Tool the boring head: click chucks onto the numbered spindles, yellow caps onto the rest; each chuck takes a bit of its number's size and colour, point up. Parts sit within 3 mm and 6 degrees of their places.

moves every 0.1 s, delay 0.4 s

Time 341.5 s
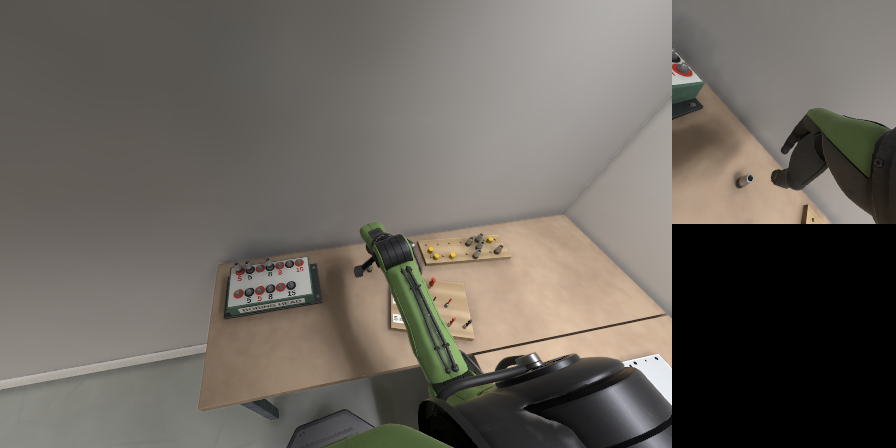C549 R531656362515597519474486596016t515525625i515569626m507543574r490541566e558633265 E483549

R502493501496510506500
R502493501496510505500
R502493501497509505500
R501494500497508504500
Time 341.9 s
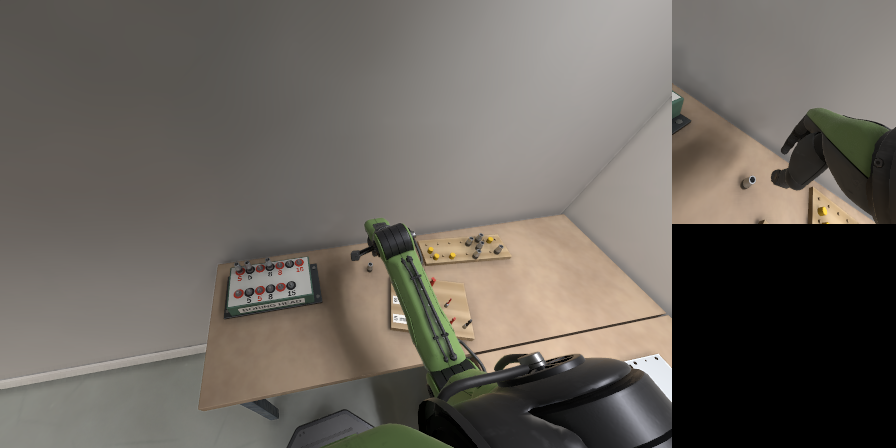C549 R531653362506599509493491599016t515525625i515569626m507543574r490541566e557632269 E483549

hold
R500498500500502501500
hold
R500500500500500500500
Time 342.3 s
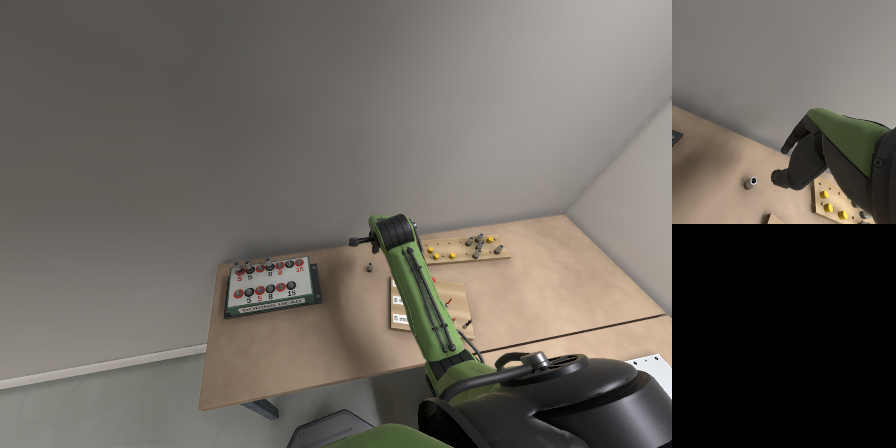C549 R532650362501600505505495600016t515525625i515569626m507543574r490541566e557631272 E483549

hold
Rt500496500i501505501m499500504
R500500500t500485502i500517502m498505523
Rt500473500i506529500m498527543
Rt500469498i505527498m500549544
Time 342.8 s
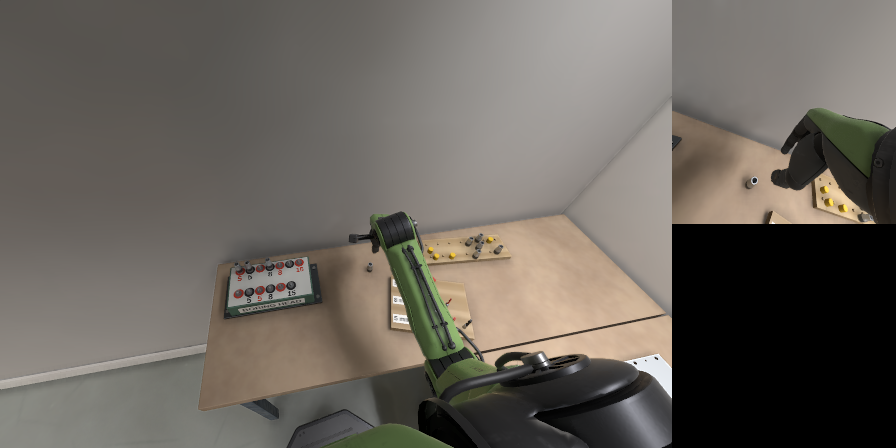C549 R532650362500600504507496600016t515525625i515569626m507543574r490541566e557631273 E483549

Rt500476497i503517497m502557528
Ri504510498m501536510
Rm501520501
hold
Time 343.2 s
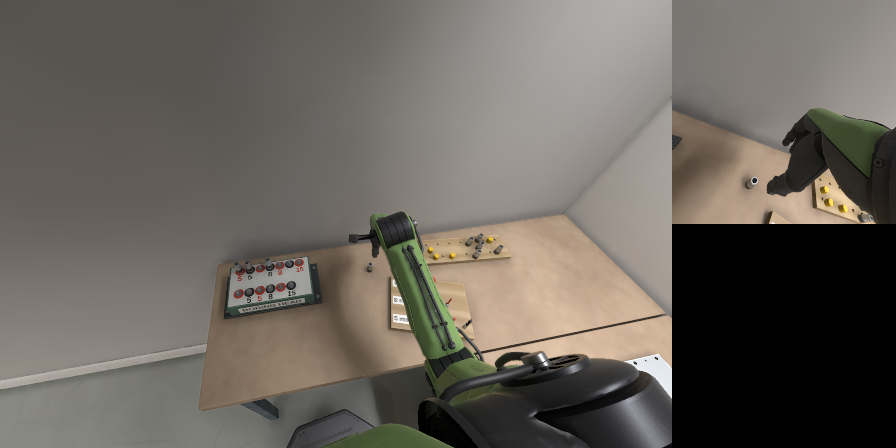C549 R532650362500600504507496600064t515501626i519596627m505565616r490541566e557631273 E483549

hold
R500503500t500509501i500496501m500497499
R500506500t500517502i500489501m500488500
R500508500499500500500i500487501
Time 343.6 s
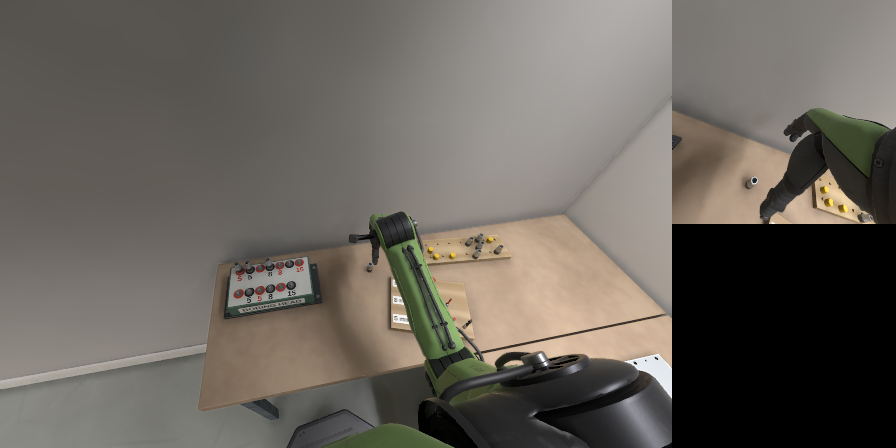C549 R532650362500600504506496600096t515488623i523606624m506605626r490541566e557631273 E483549

R500507500t500512500i500489500m500488500
R499504500t500510500i500490500m500488500
Rt500512500i500489500m500488500
Rt500513500i500489500m500488500
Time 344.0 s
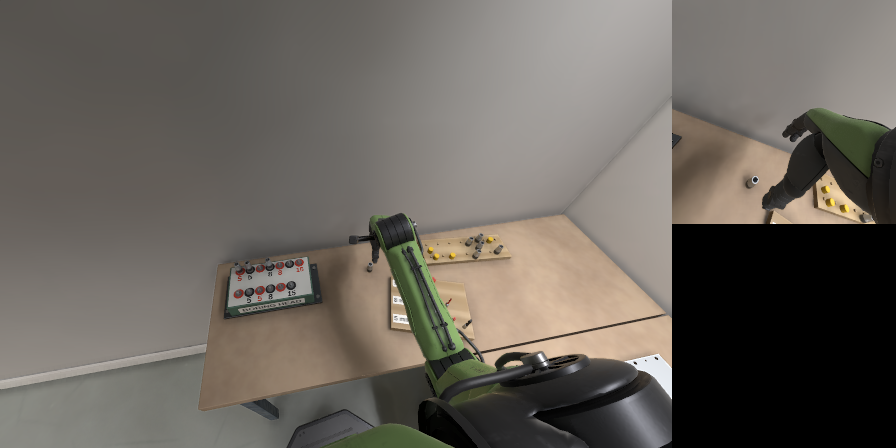C549 R532652362500600504506496600079t515502625i523595626m506596626r490541566e557631272 E483549

Rt500511500i500489500m500488500
R500500500t500509500i500489500m500488500
Rt500509500i500488500m500488500
Rt500503500i501493500m500494500
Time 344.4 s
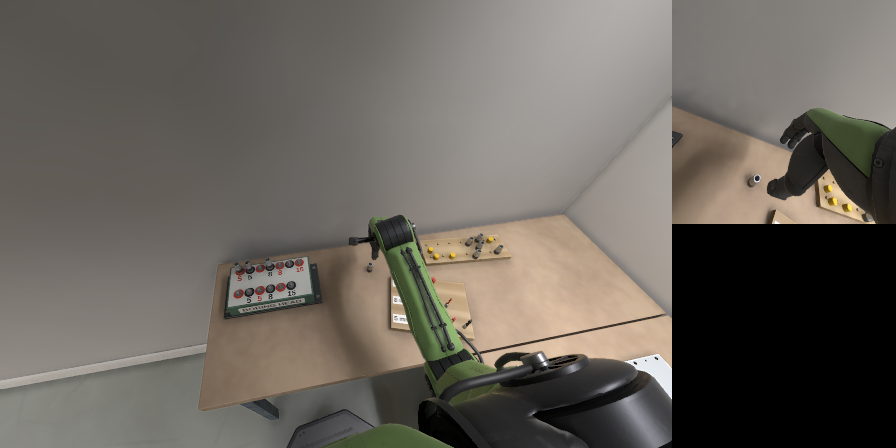C549 R532653362500600503506497600052t515515625i523582626m506582626r490541566e557631272 E483549

Rt501505499i500497499m500497499
R500502500t500503500i500495500m500496500
R500509500500499500500t500503499i500497499m500498499
R500519500500498500500t501507498i500495499m500496499r500500498
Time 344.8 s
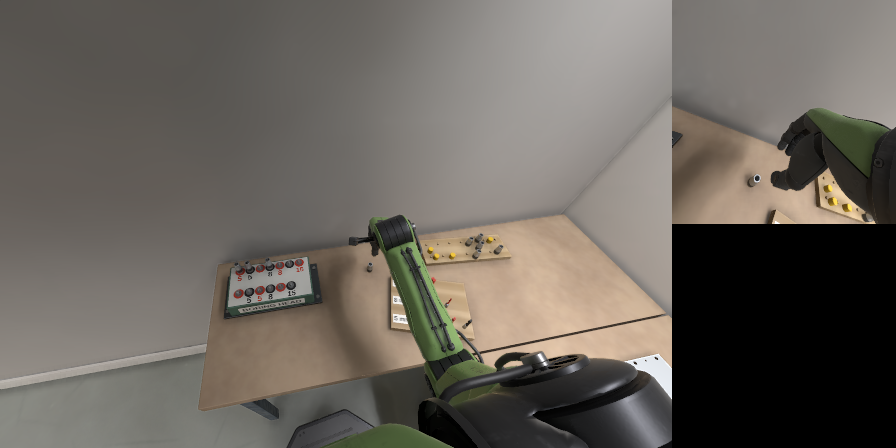C549 R532653362500600503506497600028t515525625i524568626m506568626r490541566e557631272 E483549

R500534499500497500500t500502500i500499500m500499500r500499500
R500544499500497500500t500505499i500497500m500497500r500500499
R500545500500497500500t499499501i500500501m500499501r500500501
R500538500500497500500t500502500i500499500m500498500
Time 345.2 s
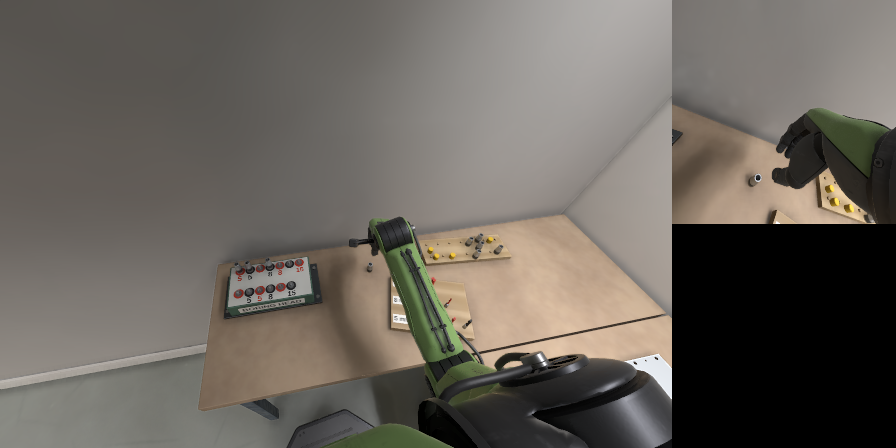C549 R532659362500600503504497600018t515531623i524564625m506565624r490541565e557632271 E483549

R500527500500498500500t500497501m500501500r500500501
R500517500t500498501m500501500
R500508500i500501500m500501500
hold
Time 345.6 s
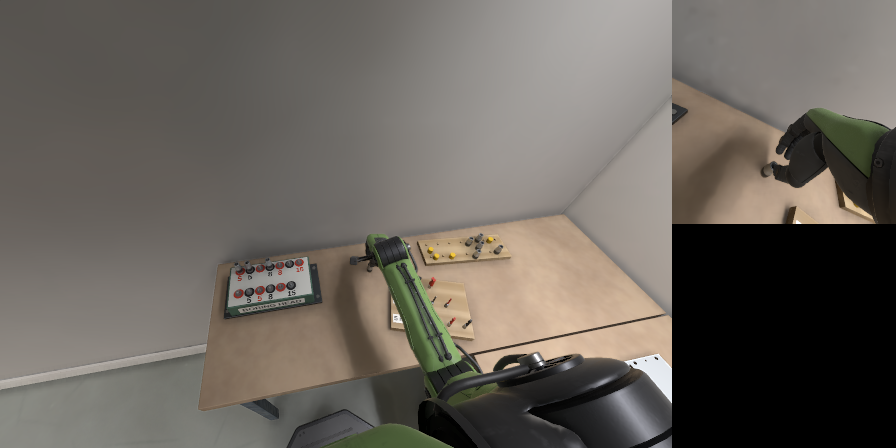C549 R532675362500600503500497600017t515532624i524563625m506563625r490540565e556633266 E483549

hold
Rt500502499
Rt500507499i500496500m500495500
Rt500506500
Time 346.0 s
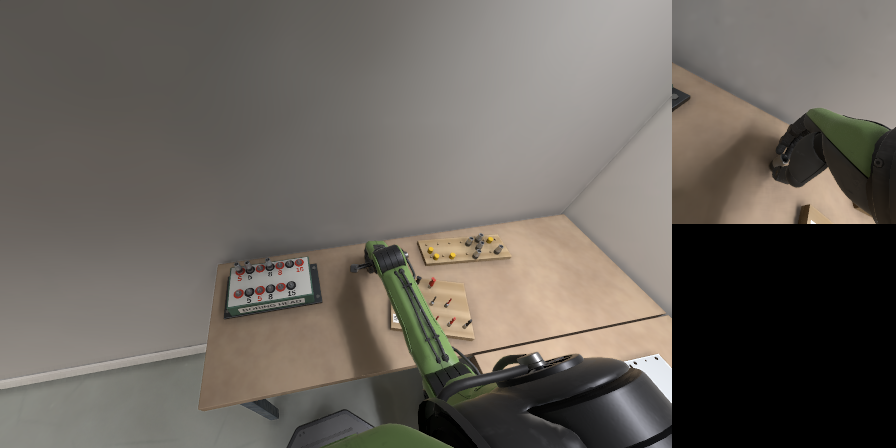C549 R532680362500600503500497600019t515530625i524564625m506564625r490540566e555633266 E483549

Ri500495500
Rt500501500i500495500m500495500
Rt500503499i500499500m500498500
Rt501510496i499497498m500496498r500500498
Rt502517494i499495498m500495497r500500497
Rt502515495i499494498
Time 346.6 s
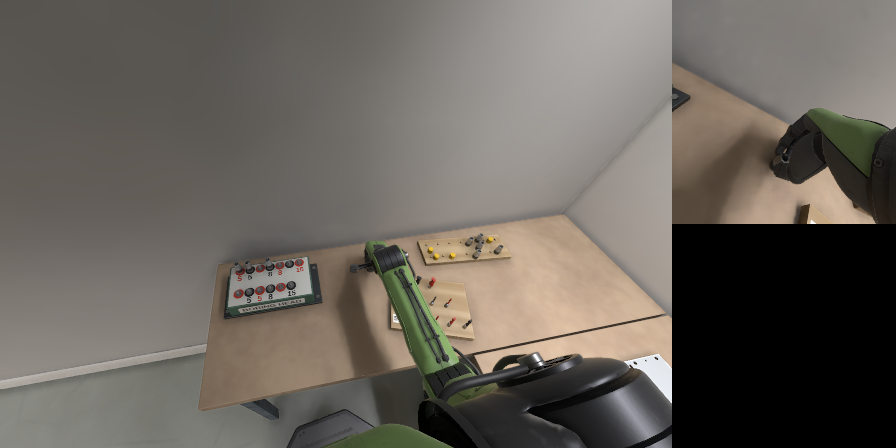C549 R532680362500600503500497600011t515535625i524560626m506560625r490540566e555633266 E483549

R500497500t501509497i499494498r500500497
R500491500r500500497
R500481500500501500500t500508498
R499469500500502500500t500509497r500500497
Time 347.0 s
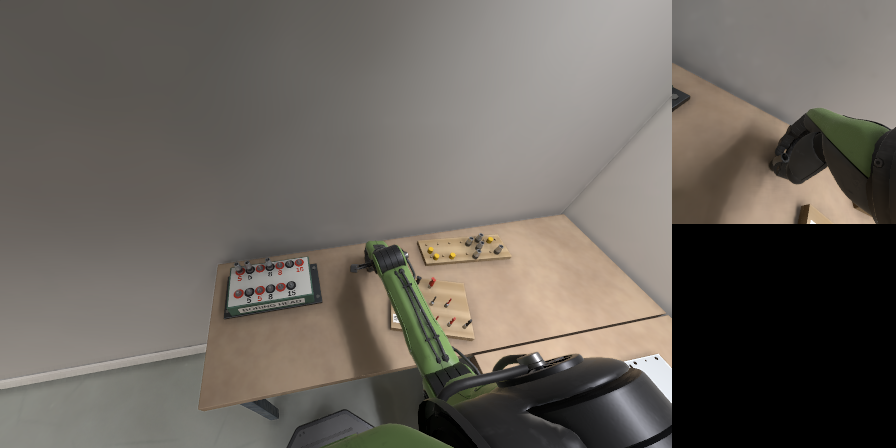C549 R532680362500600503500497600007t516537623i524560625m507559625r490540564e555633266 E483549

R499460500500503500500
R500455500500503500500
R502456502500504500500t500511496r500501498
R504462504500505500500
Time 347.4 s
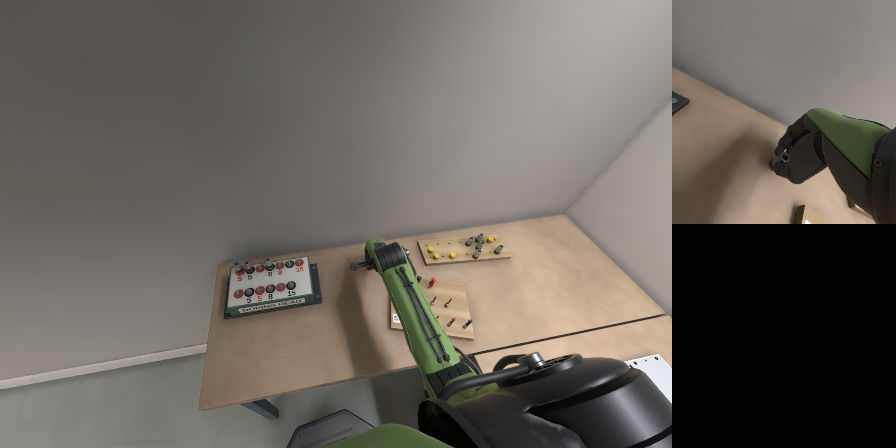C549 R532674362500600503501497600007t516537624i524559625m507559625r490540560e556633267 E483549

R506474507500505500500t500512496i498493498m499494497r500501498
R508487510499504500500t500514495m499493496r500501499
R507495509499503500500
R503499504500502500500i499492497r500501499
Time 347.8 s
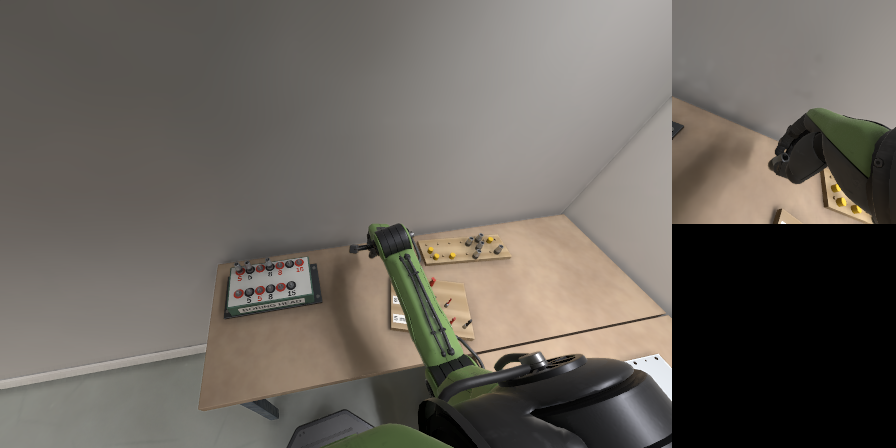C549 R533654363500600504507496600007t516537624i524560625m507559625r490541557e557631272 E483549

R501500501
hold
hold
B500500504
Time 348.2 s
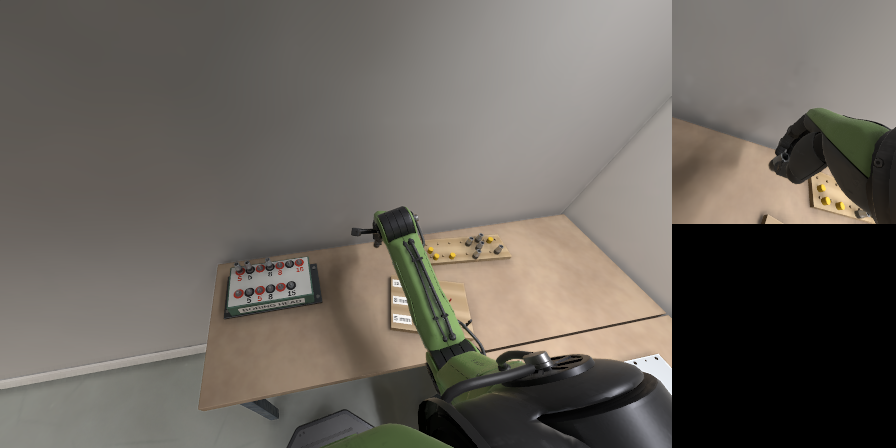C549 R535650366500600503512497599007t515538623i523560625m506559625r490542556e558630276 E483549

B498500515
B496500530
R498499499 B495500544
R498499499 B494500556
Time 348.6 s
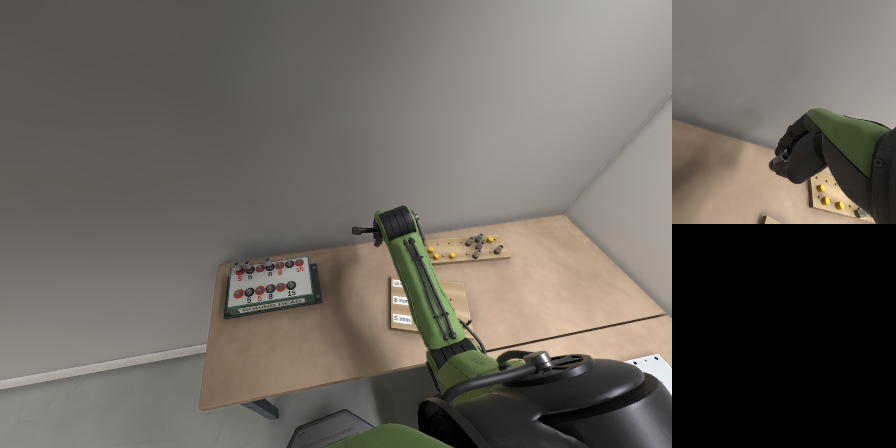C549 R535651366500600503512497599006t515537623i524559625m506559625r490543556e558630276 E483549

B492500565
B491499571
R499500500500499500500 B491499573
B492499572
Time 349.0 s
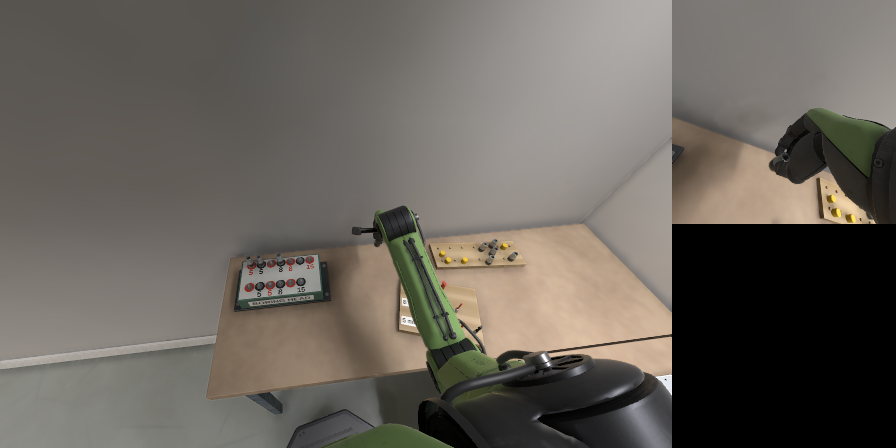C549 R535650366500600503512497599006t515537623i524559625m506559625r490543556e558630276 E483549

B492499569
R500500500 B493499563
B494500553
R501499499 B495500540
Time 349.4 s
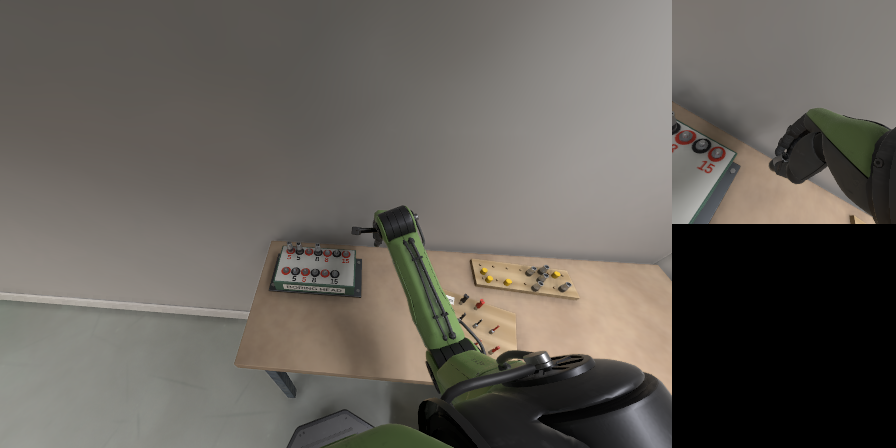C549 R535651366500600503512497599006t515537623i524559625m506559625r490543556e556630277 E483549

B496500527
R501500500t500513496 B498500513
R501500500500501500500
R501500500
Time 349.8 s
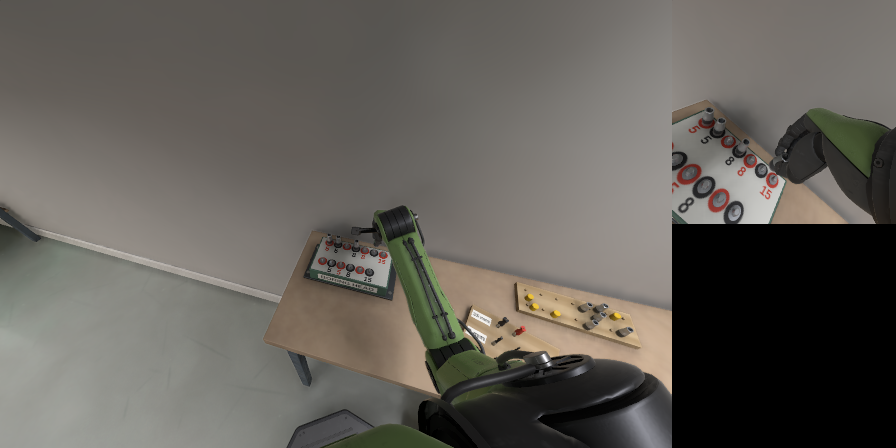C549 R535651366500600503511497599006t515537623i524559625m506559625r490543556e557630277 E483549

R500500500500500500500
hold
hold
R502503505500501500500
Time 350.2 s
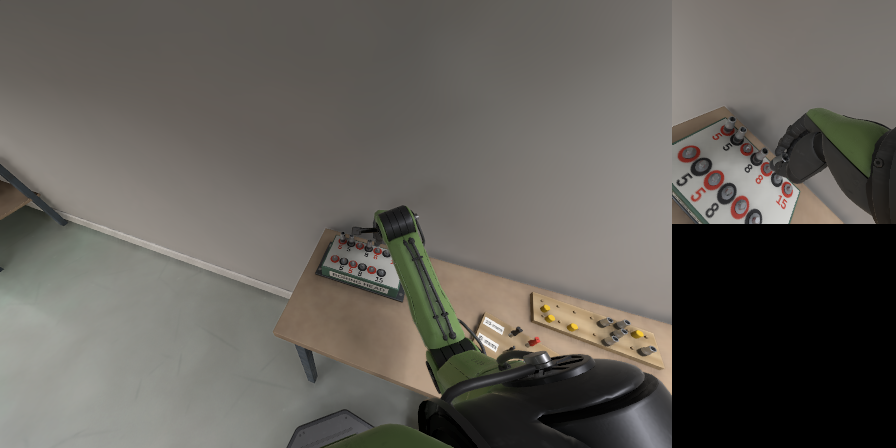C549 R535650366500600503512497599007t515537624i524559625m506559625r490543556e558630276 E483549

R505507510500502500500
R506515510
R504522507501500501500
R502521503
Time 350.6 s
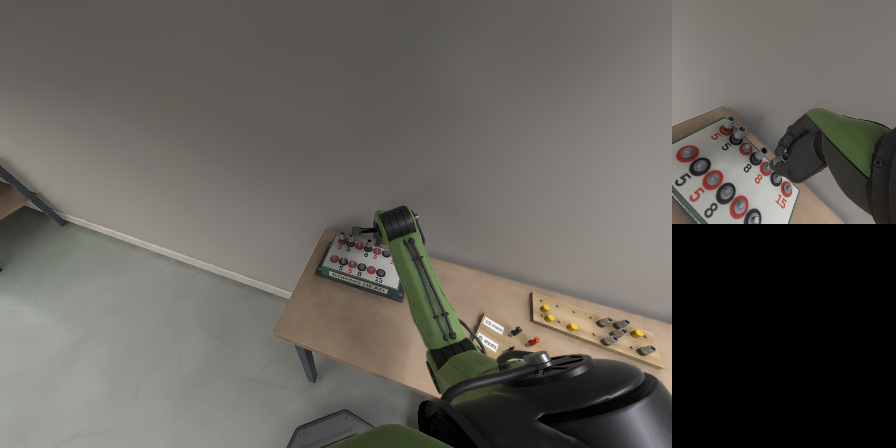C549 R535651366500600503512497599007t515537624i524559625m506559625r490543556e558629277 E483549

R501516500
R500512500500499500500
R500510500
R500506500500499500500
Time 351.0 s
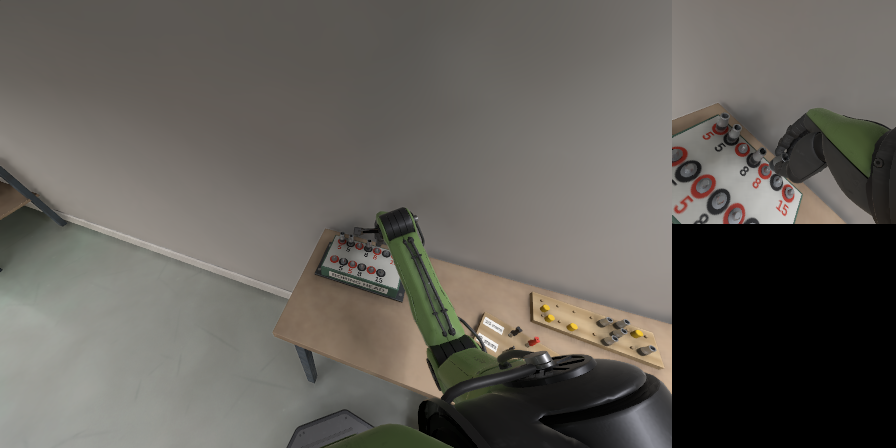C549 R537658370500600503514497599007t515537624i524559625m506559625r490543556e559629276 E483549

hold
hold
R500506498
R500513497500499500500
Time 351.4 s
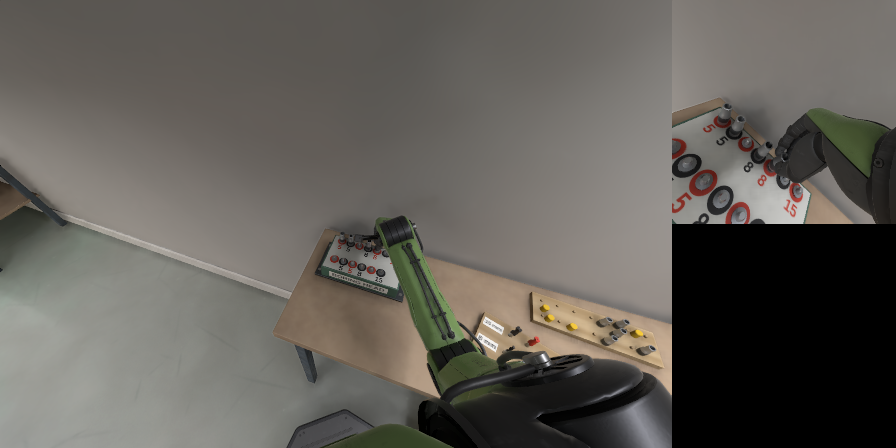C549 R537663370500600503513497599007t515537624i524559625m506559625r490543556e559630275 E483549

R501518496
R501522496499499500500
R501522496t502514495i498493498m500493498
hold
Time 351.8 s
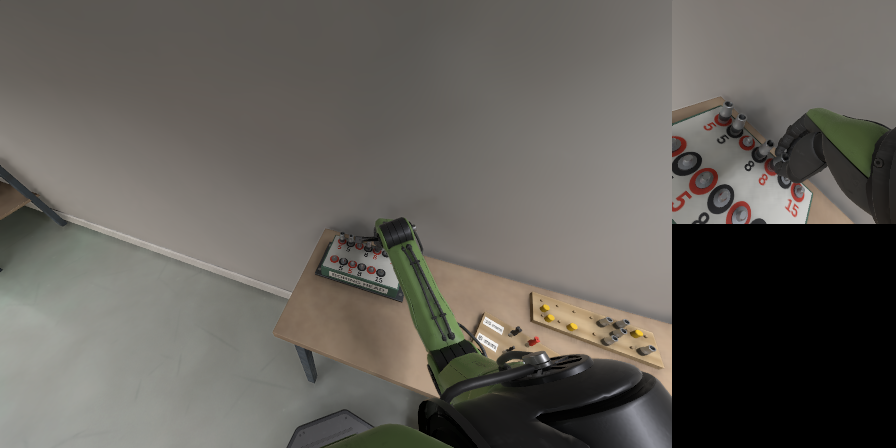C549 R537664370500600505511495599006t515537624i524559625m506559624r490543556e559630275 E483549

hold
R502524500t502516494i498491497m500490497
R502526502t504525488i498486495m500486494
Rt504527487i498486495m500486494
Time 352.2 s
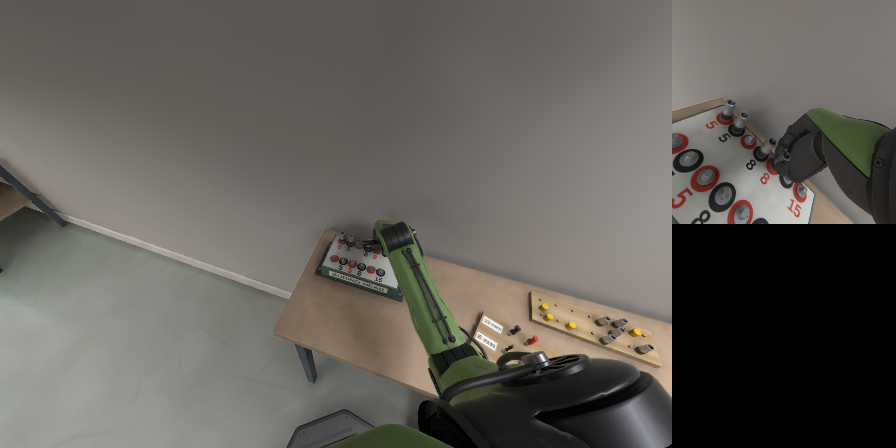C549 R537665371499600508510493599006t515539623i524560625m505560624r490543556e559631275 E483549

hold
hold
R502517503
R502509506495501499500
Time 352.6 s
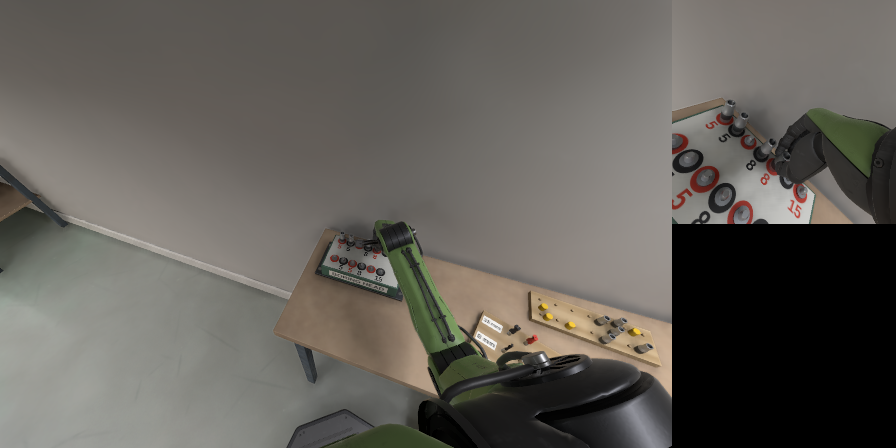C549 R537665373499600508510492599005t514538623i524558624m505559624r490543556e559630277 E483549

R501501508496502500500
R501494509
R500493508500501500500
R500493507
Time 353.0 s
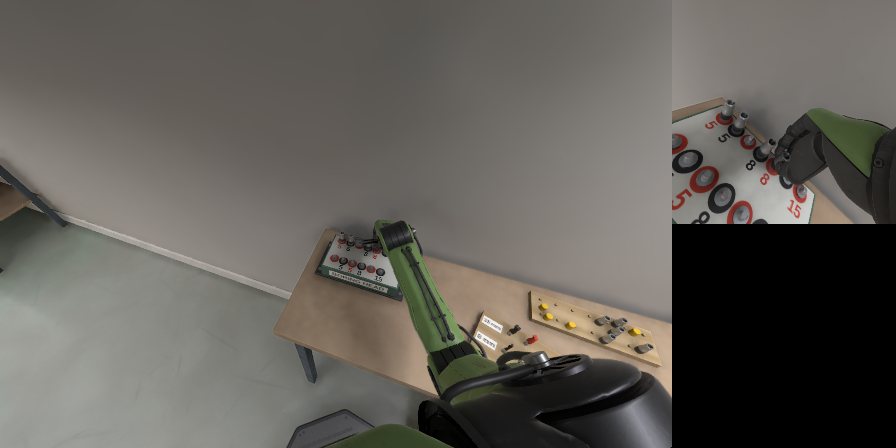C549 R537664372500600504511496599005t514537623i524556624m506558624r490543556e559630277 E483549

Rt505532486i498491496m500490495
R500494507t505532485
Rt503525490i498493497m500492496
Rt500509497i499498499m499498498
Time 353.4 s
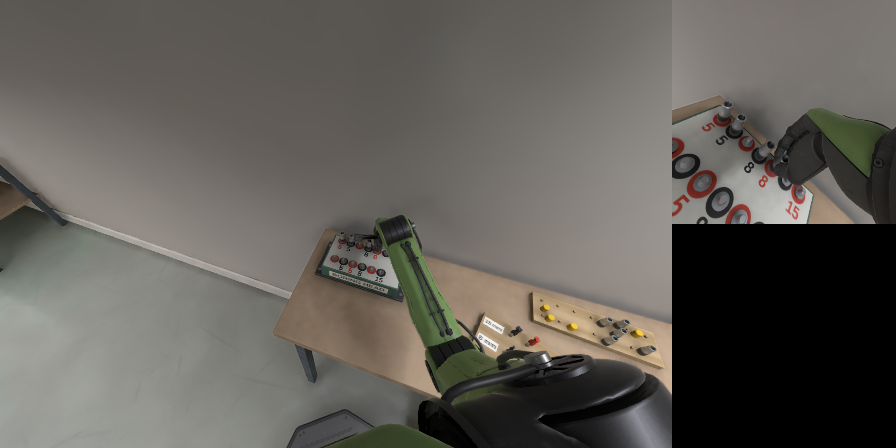C549 R538664371500600502513498599006t515535624i524555624m506556624r490543556e558630277 E483549

Rt499500500i500501500m499501500
Rt500499499i500502500m499503500
Rt500500499i500504500m500505501
Rt500501498i500504500m500505500
Rm500503500
Rt500504499
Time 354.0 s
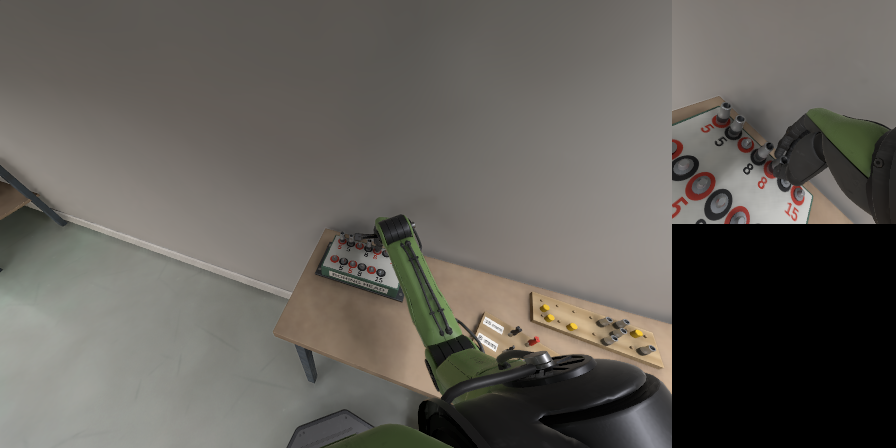C549 R537663372500600503513497599013t514528625i524556624m506556624r490543556e558629277 E483549

R499498501
R500494501t501505499
R499488501500501500500t501506499
R496480502
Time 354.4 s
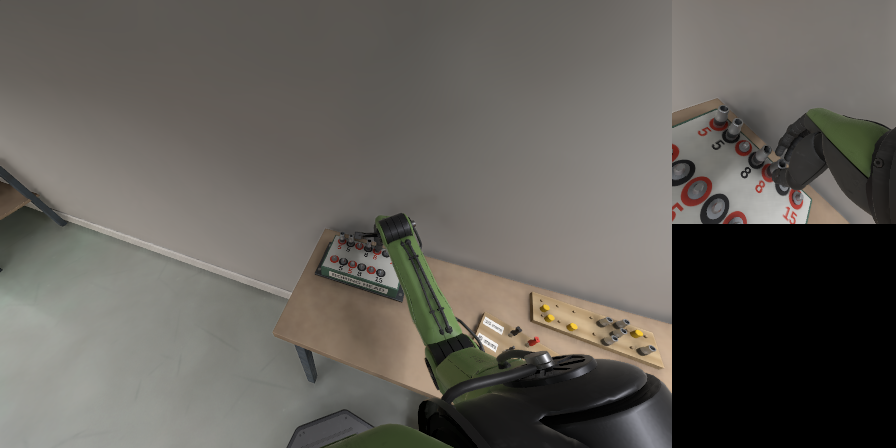C549 R537663372500600503513497599019t514526624i524560624m506561624r490543556e558629278 E483549

R492477504500499500500t501507498
R482484508499495500500t500501500i500501501m500501501r500499503
R473492513499491500500t500499501i500502501m501502501r500498506
R475498512500491499500t500498501i500503501r500498508
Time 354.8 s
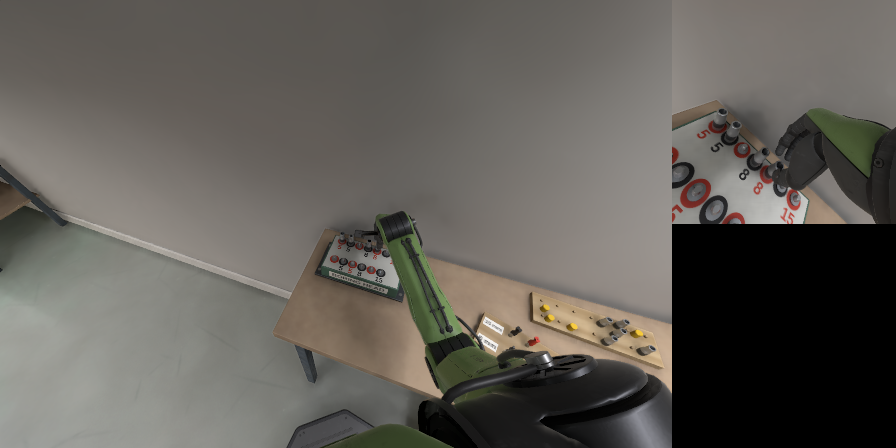C549 R537657373500600504514496599016t514530624i524560624m506561624r490543556e557628279 E483549

R482500509500494500500
R491500504500497500500m500501500r500500504
Rr500500503
hold
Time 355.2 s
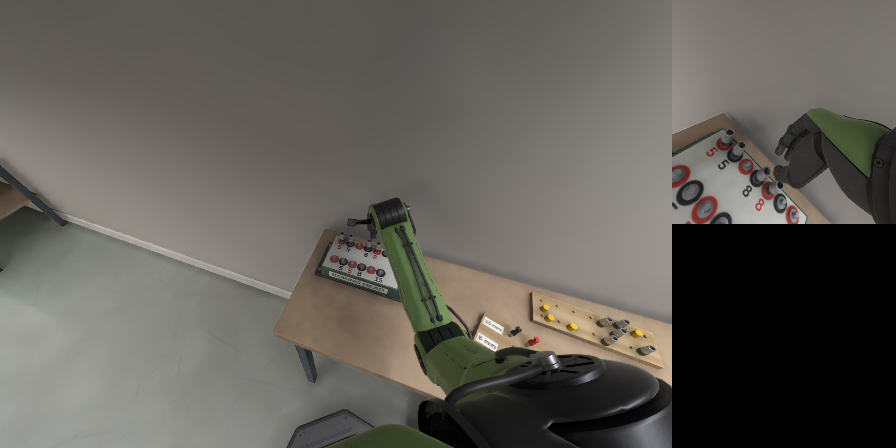C549 R528653377500600503503497600016t515531624i524562625m506562625r490541561e550627284 E483549

hold
B500500499
B496500491
B490500477
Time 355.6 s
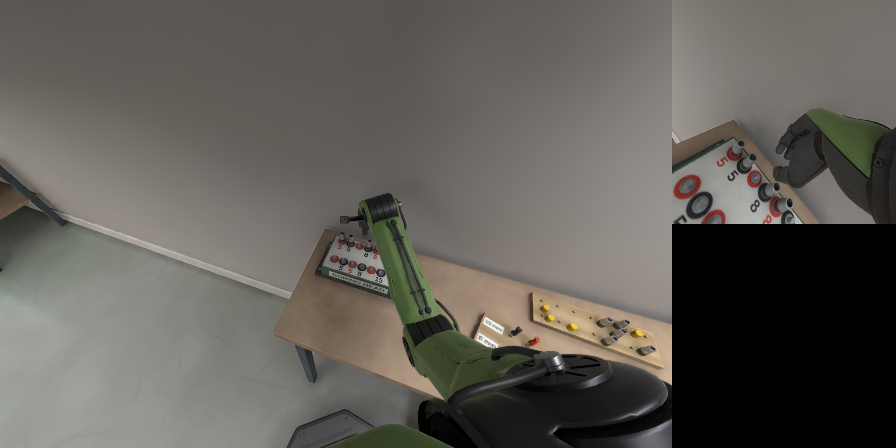C549 R526653378500600503501497600017t515531624i524563625m506563625r490540566e548627286 E483549

B482501460
R503498497 B476501446
B472502436
B470502432
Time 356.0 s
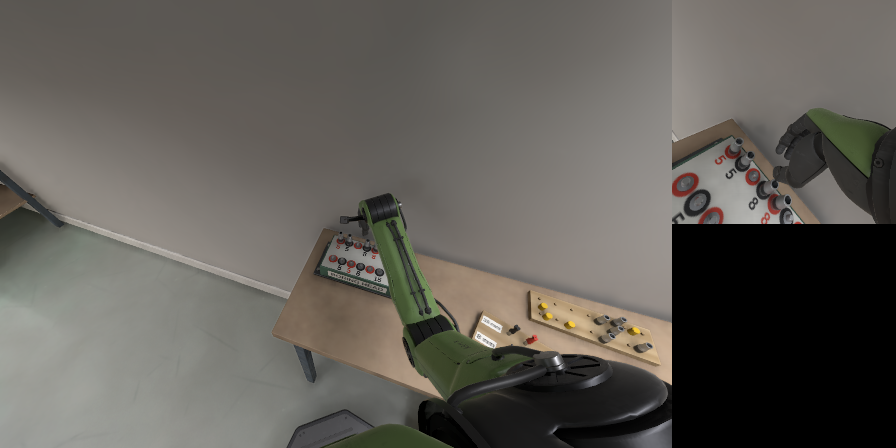C549 R526653378500600503501497600017t515531624i524563625m506563625r490540566e548626286 E483549

B470502432
R499500500 B472502437
B475501444
B481501458
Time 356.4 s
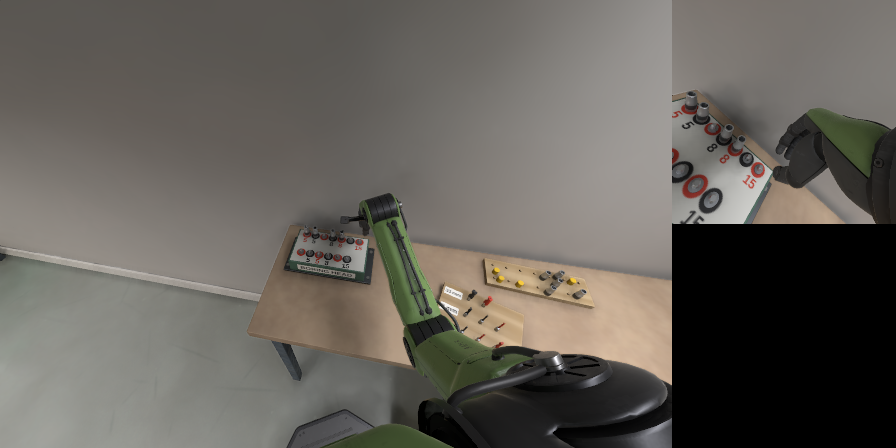C549 R526653378500600503501497600017t515531624i524563625m506563625r490540566e548627286 E483549

R499501501 B488501473
R498501502 B495500487
R497501503 B503500492
B511500485
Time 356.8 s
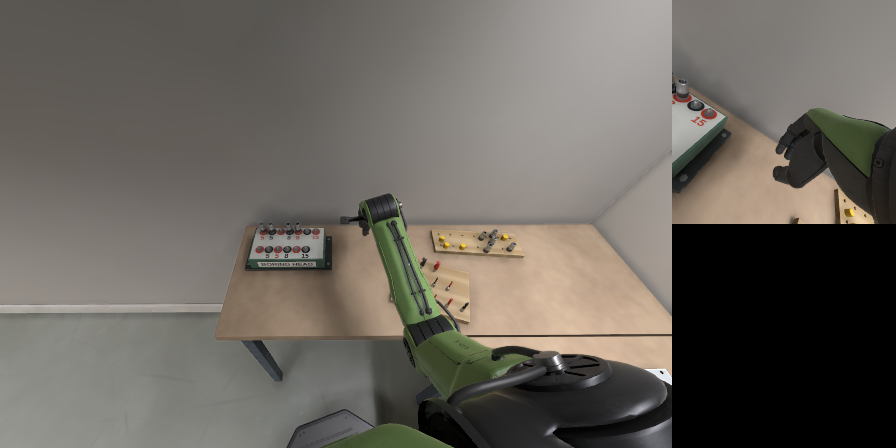C549 R526653379500600503501497600017t515531624i524563625m506563625r490540566e547627287 E483549

B519500472
R502501501 B525499460
B532499449
R501501500 B538498441
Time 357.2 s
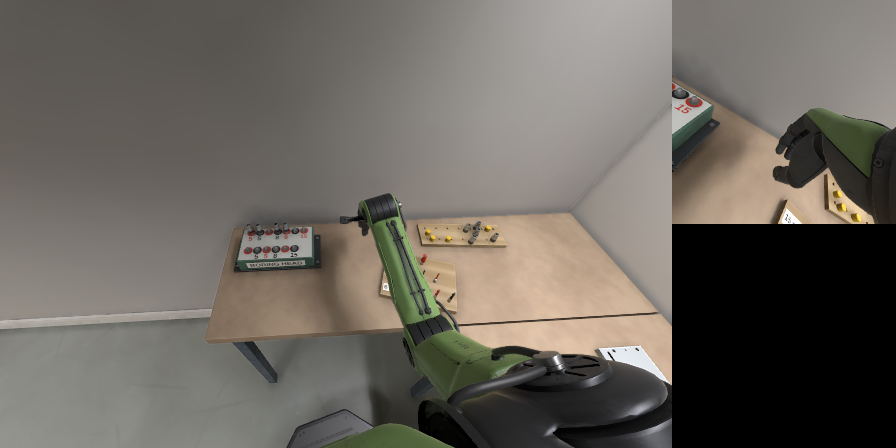C549 R526653379500600503501497600018t515531624i524563625m506563625r490540566e548627286 E483549

B543498434
R500501501 B546497428
R501501501 B549497424
B551496421
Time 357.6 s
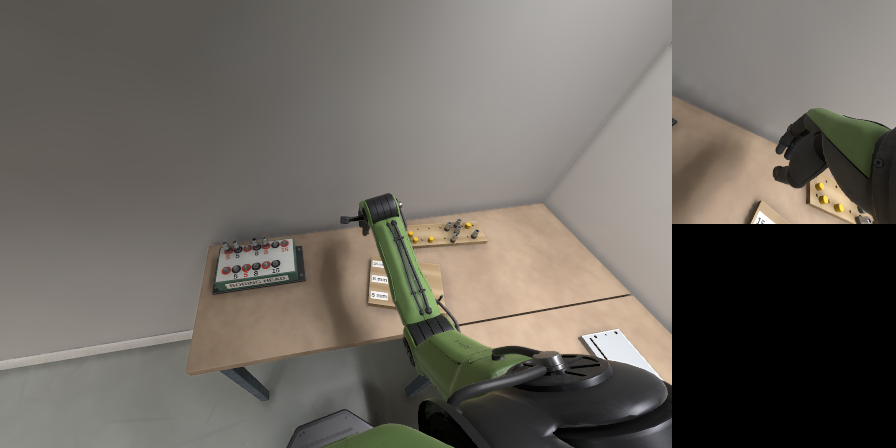C549 R526653379500600503501497600018t515531624i524563625m506563625r490540566e548627286 E483549

B552496420
B551496421
B550496424
B547496428
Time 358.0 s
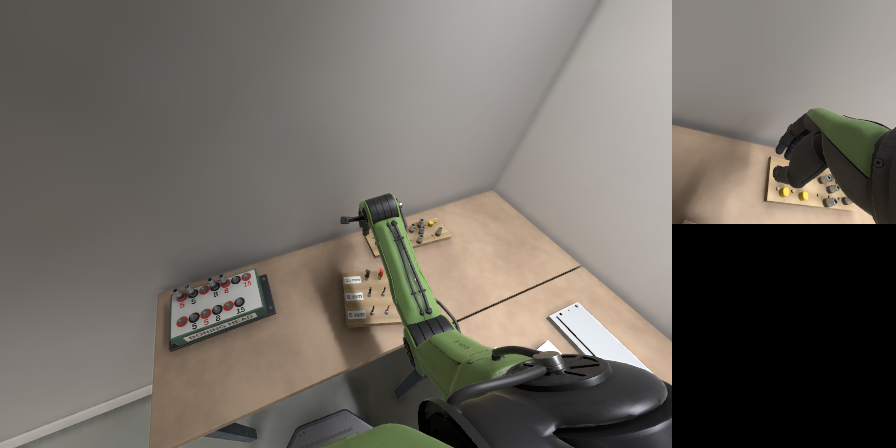C549 R526653378500600503501497600018t515531624i524563625m506563625r490540566e547627284 E483549

B543497435
B538497444
B532498452
R500499499 B526498462
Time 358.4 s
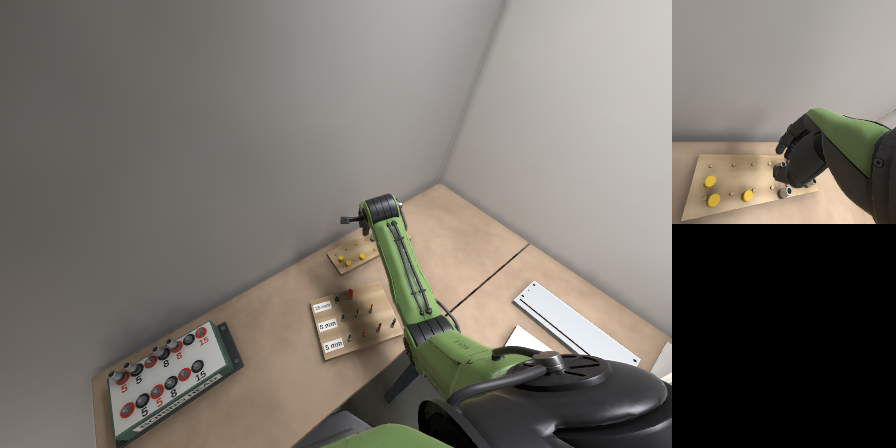C549 R526653378500600503501497600018t515531624i524563625m506563625r490540566e549627285 E483549

B519499473
B512499484
R499498499
hold
